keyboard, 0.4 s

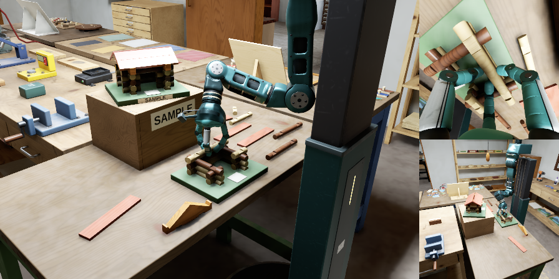R 5 569 1096, 0 100 0, 23 0 97, 25, tips 0 -20 151, 20 12 152, -16 10 151. Base. Camera 648, 0 44 90, 100 -1 0

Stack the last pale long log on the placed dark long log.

> a1 f2 s2 x15
